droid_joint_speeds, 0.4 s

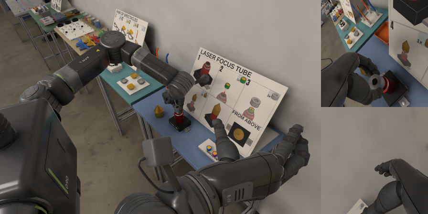R joints 62 62 -22 131 -129 67 -58, 470 -212 472, 59 79 -17, 80 -59 6, 96, tips 15 -12 123, 21 106 124, 4 106 125, -13 107 122, -28 104 102. L joints 100 37 -112 94 79 -105 151, 476 281 103, 0 -1 -100, 10 -100 1, 26, tips 14 -26 124, 24 -66 125, 6 -68 125, -10 -43 56, -22 -42 51. Torso joints 327. Base. Camera 297 -415 756, 11 74 -66, 95 -27 -14

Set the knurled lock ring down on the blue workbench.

[0.00, 0.00, 0.00, 0.00, 0.00, 0.00, 0.00, 0.00, 0.000, 0.000, 0.000, 0.000, 0.000, 0.000, 0.000, 0.000, 0.000, 0.000, 0.000, 0.000, 0.000, 0.000, 0.000, 0.09, -0.15, -0.18, -0.32, 0.45, -0.01, 0.42, 0.88, 0.000, 0.000, 0.000, 0.000, 0.000, 0.000, 0.000, 0.000, 0.000, 0.000, 0.000, 0.000, 0.000, 0.000, 0.000, -0.001, 0.000, 0.000, 0.000]
